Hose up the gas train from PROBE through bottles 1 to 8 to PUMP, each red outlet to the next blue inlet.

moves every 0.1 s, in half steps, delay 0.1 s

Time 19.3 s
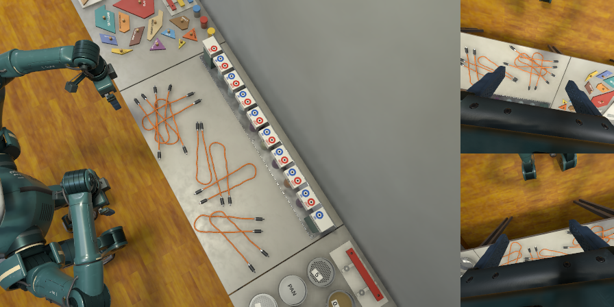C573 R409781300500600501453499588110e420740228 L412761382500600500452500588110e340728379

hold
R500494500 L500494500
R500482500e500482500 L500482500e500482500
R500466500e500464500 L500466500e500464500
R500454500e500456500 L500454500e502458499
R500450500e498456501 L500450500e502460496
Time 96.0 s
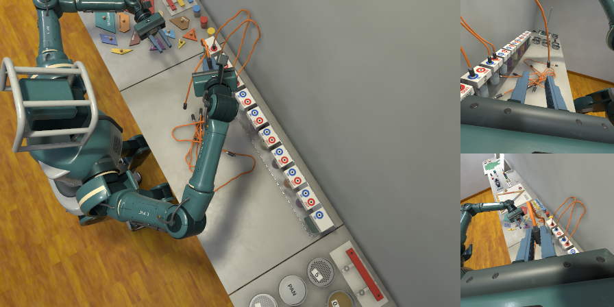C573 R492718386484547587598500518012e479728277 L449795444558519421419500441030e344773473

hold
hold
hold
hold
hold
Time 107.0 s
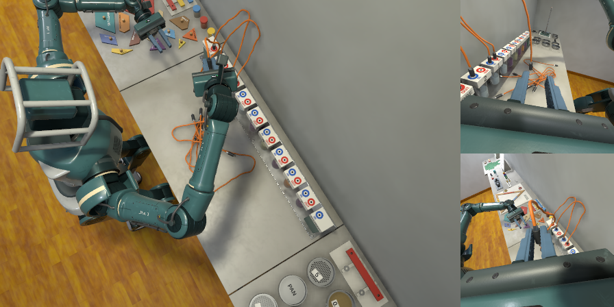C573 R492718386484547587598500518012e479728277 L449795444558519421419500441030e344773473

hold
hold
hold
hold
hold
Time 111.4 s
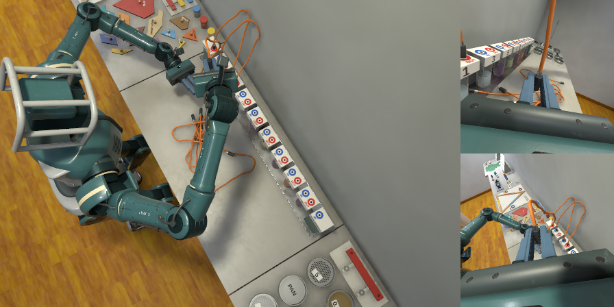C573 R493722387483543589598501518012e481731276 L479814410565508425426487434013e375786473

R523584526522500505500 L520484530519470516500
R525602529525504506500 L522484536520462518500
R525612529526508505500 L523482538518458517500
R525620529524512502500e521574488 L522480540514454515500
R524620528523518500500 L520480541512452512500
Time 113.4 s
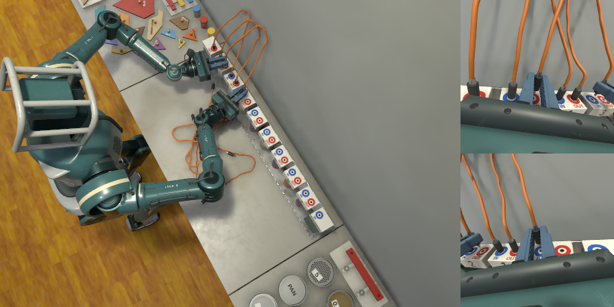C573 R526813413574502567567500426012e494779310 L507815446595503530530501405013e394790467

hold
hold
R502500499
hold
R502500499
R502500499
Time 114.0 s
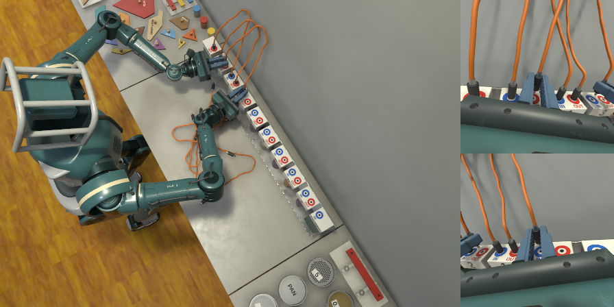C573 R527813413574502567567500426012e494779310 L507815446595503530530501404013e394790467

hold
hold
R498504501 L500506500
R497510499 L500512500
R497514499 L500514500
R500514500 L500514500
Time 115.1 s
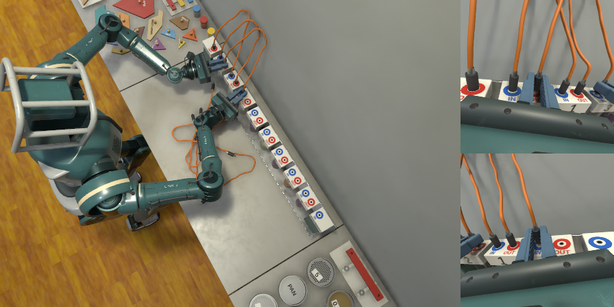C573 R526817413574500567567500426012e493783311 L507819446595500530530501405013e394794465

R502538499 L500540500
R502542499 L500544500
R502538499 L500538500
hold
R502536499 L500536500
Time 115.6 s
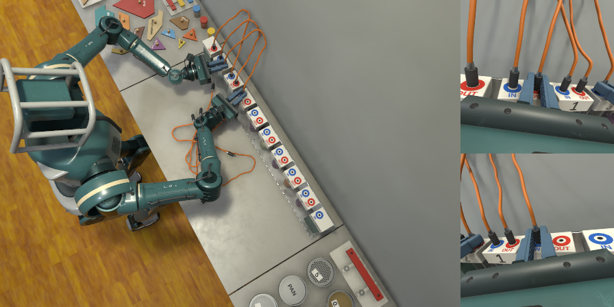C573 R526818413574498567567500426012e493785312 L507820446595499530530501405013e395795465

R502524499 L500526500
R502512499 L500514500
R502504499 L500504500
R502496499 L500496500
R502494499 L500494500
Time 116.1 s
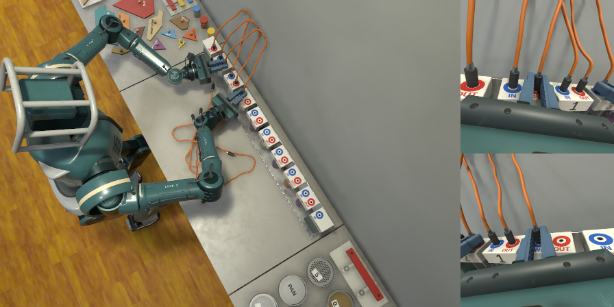C573 R526818413574502567567500426012e493784311 L508820446596502530530501404012e394794465

hold
L497494499
hold
R501496497 L497496499
R501508497e499500505 L497508499
R501518497 L497518499
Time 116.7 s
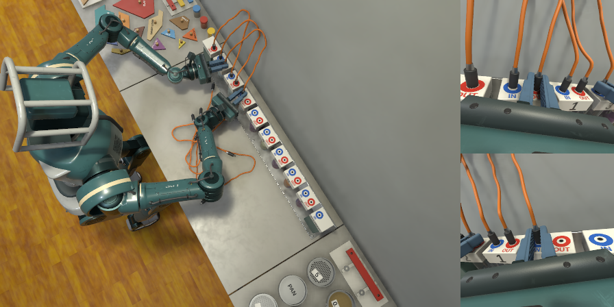C573 R526818413574502567567500426012e493783311 L508820446596502529529501404012e394794465

R501512497 L497512499
R502502499497500502510 L497502499500500504511
R501500497 L497500499
hold
hold
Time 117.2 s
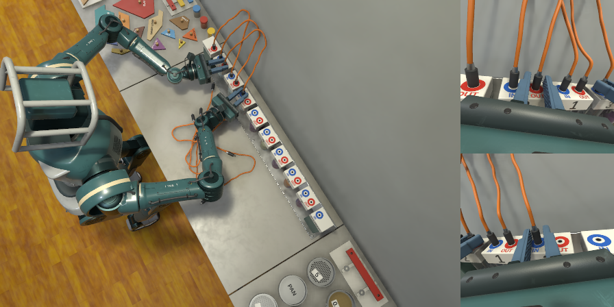C573 R526818413574502567567500426022e493783311 L507820445596503530529501404023e394794465

R497502499
R488502491500498500500 L492500498
R476500479500494500500 L481498495500502500500
R462502464495482503500 L466498490498506501500e474488515
R452504452490470506500 L454496486498508504500
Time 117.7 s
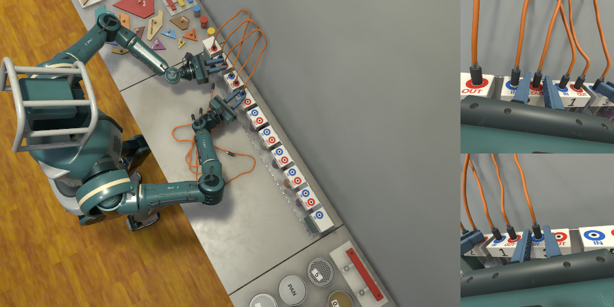C573 R520818407567505574574499433022e494781304 L502820444596504527527501404023e390792467

R456508450485460509500 L451494485500512507500
R463508454481452511505 L455494487500516507507
R472510461479452512500e493458422 L464494491500516507500
R480512467477454509500 L472492491501516506500
R486510473476456507500 L475492494501516506500
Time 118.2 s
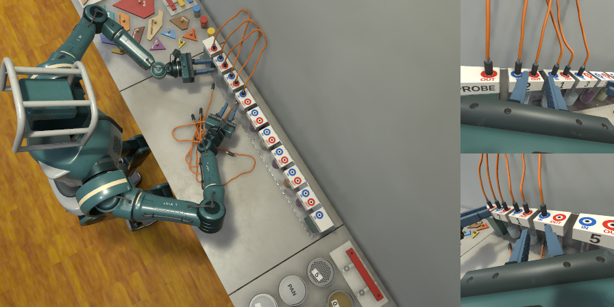C573 R511821396529526592595498470027e494771282 L491818441599510513513502401030e378787472

R490510476475460506500 L478492495501516509500
R493510476476462503500 L481494495501516509500
R494512478475462501500 L482492494501516506500
R494512475473462498500 L481492492502518508500
R494512471471458494500 L478488495502522508500
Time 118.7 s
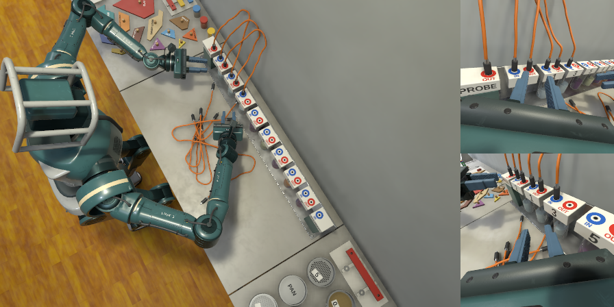C573 R510823389496548587600495508027e491776273 L485816439598518497496504400030e370781475

R493512465465452488500 L475484494503528510500
R493514457460448484500 L473482493506532513500
R497516448455452476500 L467476492507538515500
R498520438451456469500e506448525 L463468489507544512500
R499522428449460463500e501440518 L457460486507548508500
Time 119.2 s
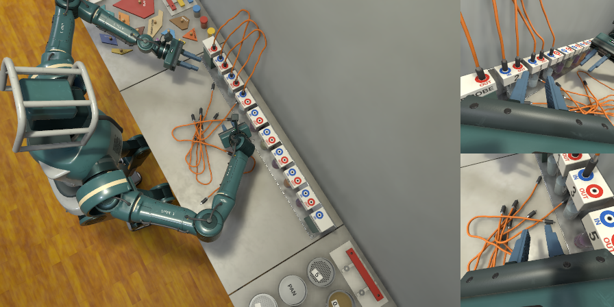C573 R509828375479582553584487553027e493768279 L476808437589529464461507408031e359771476

R502526426447462459500 L449456484505546504500
R506532433448460461500 L445452482499542498500
R508538444450456467500 L444450480492538495500
R508546460457458475500 L445452482488536496500
R511548475467464480500 L449454484486534497500
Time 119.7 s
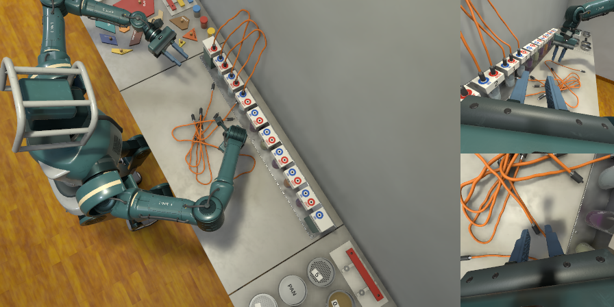C573 R511838360497600507552496585027e493758288 L461795432570524433430504429030e349771474

R506542487479476489500 L462466488487528498500
R501532495491488496500 L477478493491520501500
L488490496497512502500
R500506500
hold
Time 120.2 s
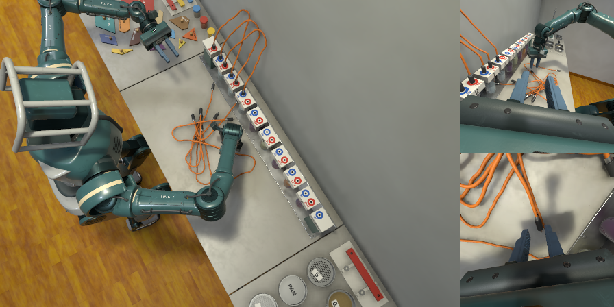C573 R512844359500600500545500589027e494760293 L457790431561521423422500438030e349771474

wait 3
R498500501
hold
R498498501
hold
R500500500
hold
R502512499502498503491
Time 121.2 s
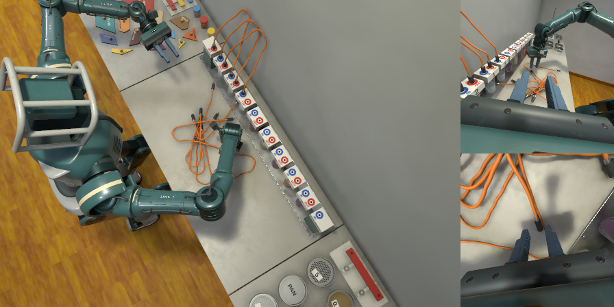C573 R511844359500600500545500589027e494760293 L457791431561521423422500438030e349771474

R503532498504492511500
R503542498507490515500
R503542501506492510500e503528505
R501534502503496505500e502514511
R498526501e502512511
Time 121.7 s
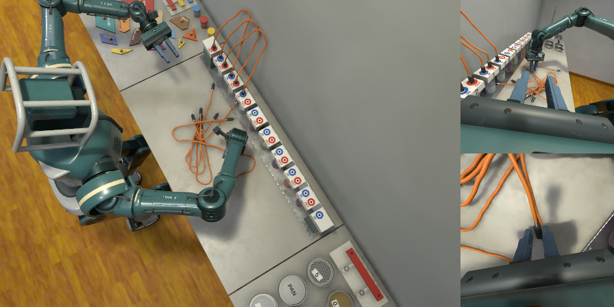C573 R512854359491600504539500592018e495767294 L457791431561521423422500438030e349771474

R498518501
R498510501
R498512501500500500482
R499512503
hold
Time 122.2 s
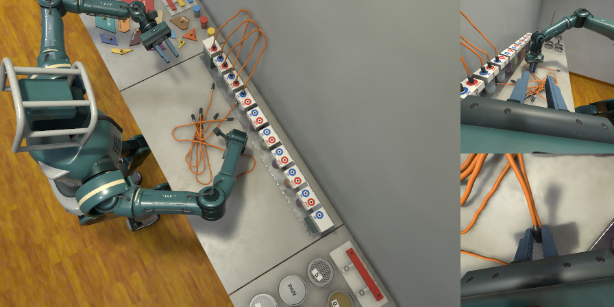C573 R512855359492600504539499592013e495767294 L457791431561521423422500438030e349771474

hold
hold
hold
hold
hold
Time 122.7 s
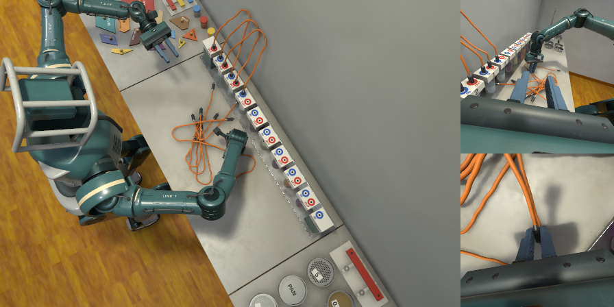C573 R512855359492600504539499592012e495767294 L456791431561521423422500438030e349771474

hold
R498490501499502503500
R499466505500506504500
R499430514505512504500
R498402520508516505500
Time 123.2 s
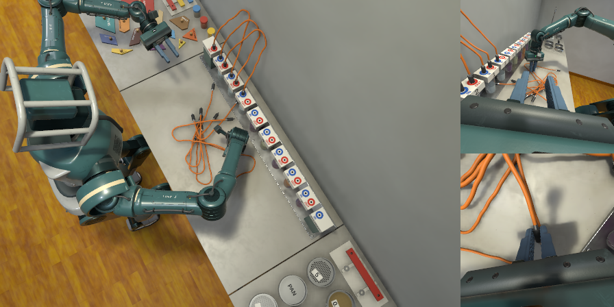C573 R512847361490599506544499590012e495764293 L457791431561521423422500438030e349771474

R492390526512520509500
R486384532517522513500e492458479
R484390531518522515500e491462482
R482400532520522514500e491470482
R479414531520520514500
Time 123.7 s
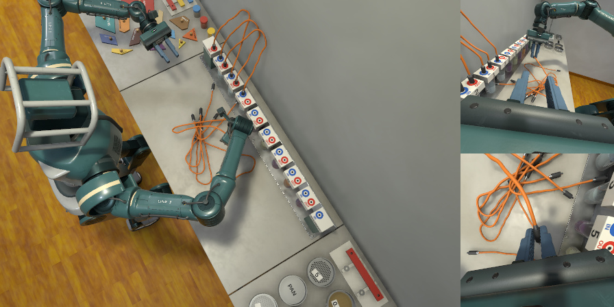C573 R508817369482595524561491578012e492754287 L457791431561521423422500438030e349771474

R480420529520518514500
R480424529520518514500
R479424527522520513500
R477426528522520513500
R476426526523518514500
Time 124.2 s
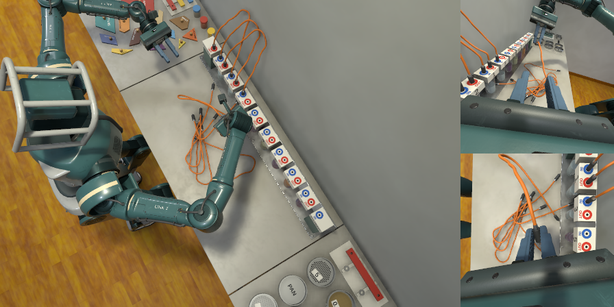C573 R502793378477584548577486562012e491750281 L457791431561521423422500438030e349771474

R478426525521518515500e491486482
R478426522521518515500e491484485
R477424521519516516500e492486486
R478424518519514516500
R479424515518512517500
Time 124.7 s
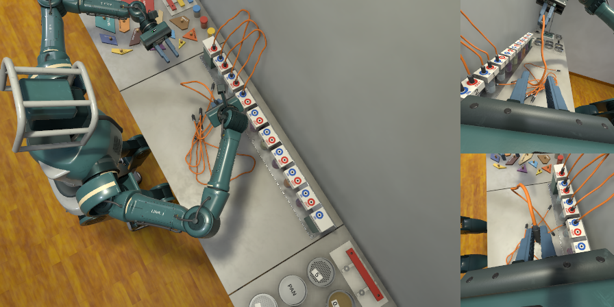C573 R496774383474571565587488548012e488747277 L457791431561521423422500438030e349771474

R478422511516512518500
R479420508516512518500
R479420503513510518500
R482422497510508517500e490482492
R484422493509508515500e488480488
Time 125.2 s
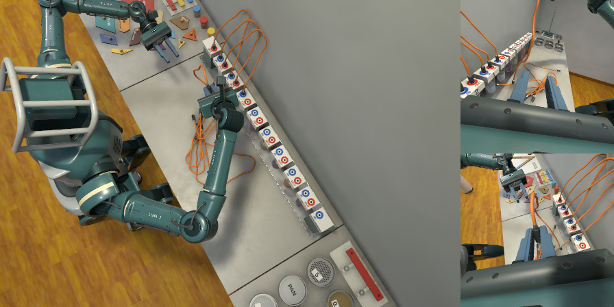C573 R490750384470556577593499537012e486743274 L457791431561521423422500438030e349771474

R485422486508508514500e486480485
R485424479506510510500
R486426473506514506500
R488428468504518502500
R488432461502518499500
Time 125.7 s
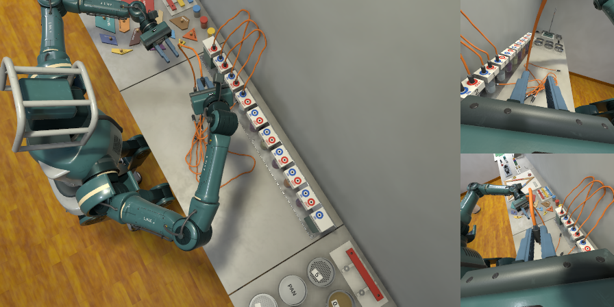C573 R486731378476550583597504526012e481737269 L457791431561521423422500438030e349771474

R489436455500518496500
R489444455500516496500
R489454458502512496500
R491468466e479492477
R494478475502502499500e486494485
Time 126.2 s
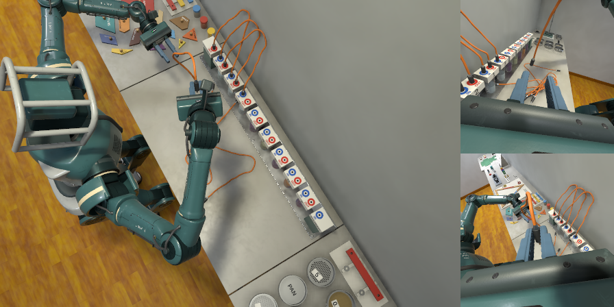C573 R483716365488550586599501514012e475733261 L457791431561521423422500438030e349771474

R496488489
hold
hold
hold
hold
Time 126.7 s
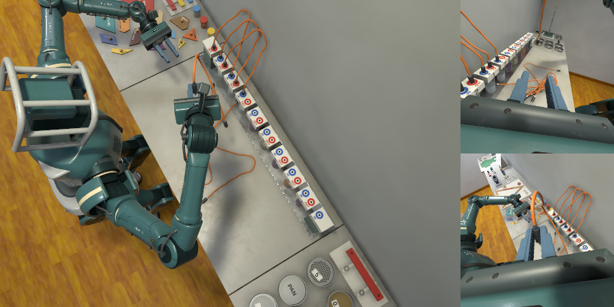C573 R482715364488550586599501513012e474733260 L457791431561521423422500438030e349771474

hold
hold
hold
hold
hold
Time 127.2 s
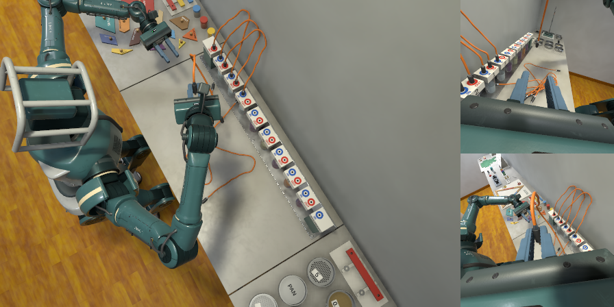C573 R482715365488550586599501513012e474733260 L457791431561521423422500438030e349771474

hold
hold
hold
hold
hold
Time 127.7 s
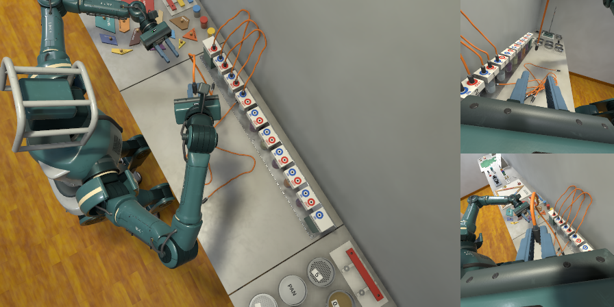C573 R482715365488550586599501513012e474733260 L457791431561521423422500438030e349771474

hold
hold
hold
hold
hold
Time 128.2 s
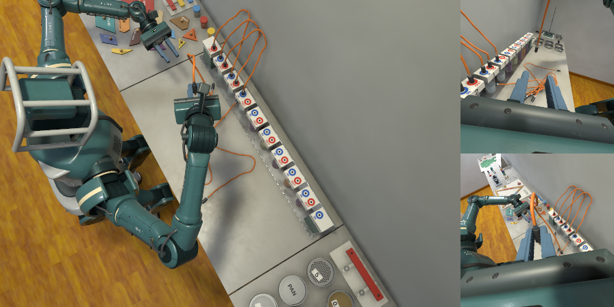C573 R482715365488550586599501513012e474733260 L457791431561521423422500438030e349771474

hold
hold
hold
hold
hold
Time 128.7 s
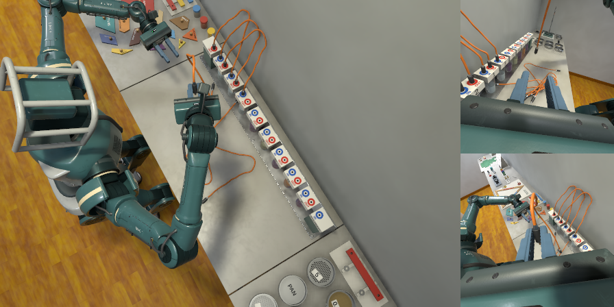C573 R482715365488550586599500513012e474733260 L457791431561521423422500438030e349771474

hold
hold
hold
hold
hold
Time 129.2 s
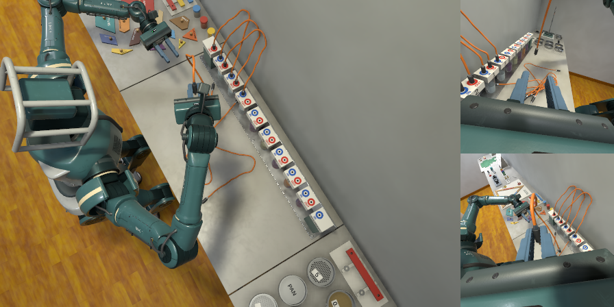C573 R482715365488550586599501513012e474733260 L457791431561521423422500438030e349771474

hold
hold
hold
hold
hold
